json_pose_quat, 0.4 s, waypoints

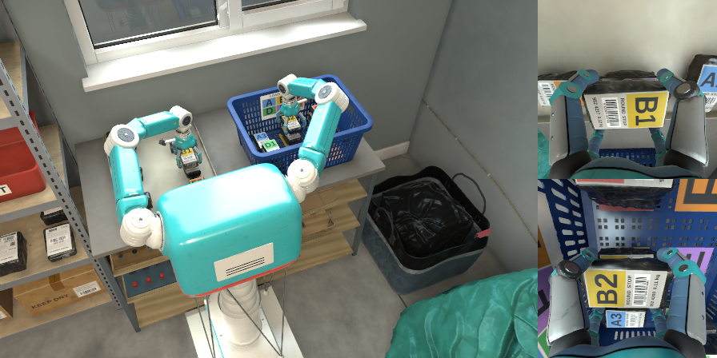R 535 -450 100, -1 -9 -100, -70 71 -6, 102, tips 0 -59 125, 58 0 124, 0 57 124, -57 0 124. L 517 25 92, -1 0 -100, 75 67 0, 101, tips 0 58 124, 57 0 124, 0 -56 124, -56 0 124. Base. Camera -848 212 1447, 62 -25 -75, -37 -93 0
{"right": {"position": [0.535, -0.450, 0.100], "rotation": [0.022, 0.380, -0.924, 0.040], "gripper": 0.102, "thumb": [0.000, -0.059, 0.125], "index": [0.058, 0.000, 0.124], "middle": [0.000, 0.057, 0.124], "ring": [-0.057, 0.000, 0.124]}, "left": {"position": [0.517, 0.025, 0.092], "rotation": [0.002, -0.409, -0.912, 0.001], "gripper": 0.101, "thumb": [0.000, 0.058, 0.124], "index": [0.057, 0.000, 0.124], "middle": [0.000, -0.056, 0.124], "ring": [-0.056, 0.000, 0.124]}, "base": [0.000, 0.000, 0.000]}

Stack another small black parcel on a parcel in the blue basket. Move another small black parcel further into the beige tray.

{"right": {"position": [0.535, -0.450, 0.080], "rotation": [0.023, 0.383, -0.923, 0.037], "gripper": 0.087, "thumb": [0.000, -0.048, 0.126], "index": [0.035, -0.005, 0.124], "middle": [0.002, 0.036, 0.124], "ring": [-0.037, -0.005, 0.124]}, "left": {"position": [0.517, 0.026, 0.072], "rotation": [0.004, -0.417, -0.909, 0.004], "gripper": 0.086, "thumb": [0.000, 0.048, 0.125], "index": [0.034, 0.005, 0.123], "middle": [0.002, -0.037, 0.124], "ring": [-0.036, 0.005, 0.124]}}
